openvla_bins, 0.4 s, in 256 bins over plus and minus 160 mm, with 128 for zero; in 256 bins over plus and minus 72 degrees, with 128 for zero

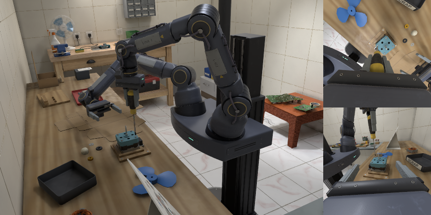R -250 33 1290, 65 32 -69, -76 29 -58, 110. L -119 -18 1117, 5 92 38, -91 -11 39, 29. Base. Camera 640, -5 -92 -38

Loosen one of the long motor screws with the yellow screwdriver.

128 128 128 128 128 128 255 125 128 129 133 213 163 1 128 128 128
